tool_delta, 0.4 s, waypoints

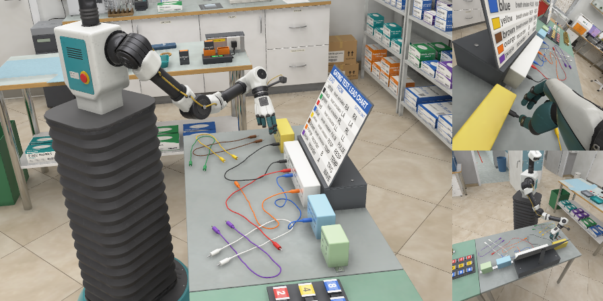R 134 871 1943, 12 99 1, 9 0 -100, 18, tips 15 31 124, 24 63 126, 7 63 125, -10 40 62, -22 39 58. Base. Camera 969, -3 44 90, 100 6 0

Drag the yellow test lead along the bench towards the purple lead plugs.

R502499499500500500499i500500500m500499500r500500504l501500502
